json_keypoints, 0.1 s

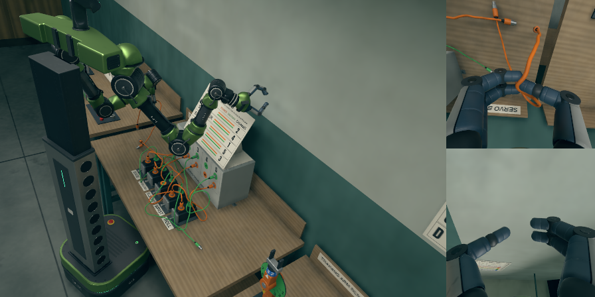R 446 -724 674, 76 -63 15, 19 43 88, 30, tips 0 -24 129, 12 22 130, -12 23 130. L 545 130 247, 2 -1 -100, 34 94 -1, 0, tips 0 5 126, 12 -6 129, -12 -6 129. Base. Camera -805 -1293 1359, 69 42 -59, 59 -80 11
{"right": {"points": [355.0, -648.0, 656.8, 441.5, -734.7, 652.5, 450.9, -713.2, 696.4], "thumb": [0.0, -24.2, 129.3], "index": [11.5, 22.2, 130.1], "middle": [-11.5, 23.4, 130.1]}, "left": {"points": [543.0, 131.2, 367.3, 548.3, 139.0, 247.3, 541.5, 120.2, 247.4], "thumb": [0.0, 4.6, 125.6], "index": [11.5, -6.0, 128.8], "middle": [-11.5, -5.7, 128.8]}, "base": [0.0, 0.0, 0.000]}

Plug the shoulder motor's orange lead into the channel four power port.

{"right": {"points": [354.7, -648.1, 656.8, 441.2, -734.8, 652.5, 450.6, -713.3, 696.4], "thumb": [0.0, -23.7, 129.4], "index": [11.5, 22.6, 130.0], "middle": [-11.5, 23.5, 130.0]}, "left": {"points": [527.8, 138.2, 367.9, 543.2, 141.6, 248.6, 538.0, 122.3, 249.0], "thumb": [0.0, -10.7, 113.8], "index": [11.5, 7.5, 119.8], "middle": [-11.5, 9.3, 120.2]}, "base": [0.1, 0.2, 0.000]}
